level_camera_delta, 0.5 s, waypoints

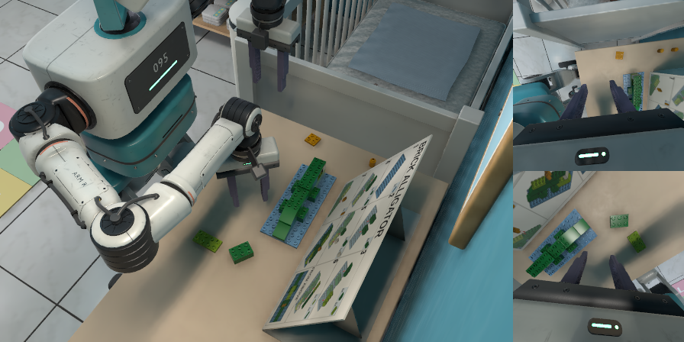R -49 890 607, 1 100 0, -98 1 -21, 54. L 0 764 848, 0 100 0, 87 0 -49, 54. Base. Camera 977, -3 79 61, 100 4 0

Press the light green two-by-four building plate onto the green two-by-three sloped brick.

R406520442499417502500 L500500500500500499500 B500500500
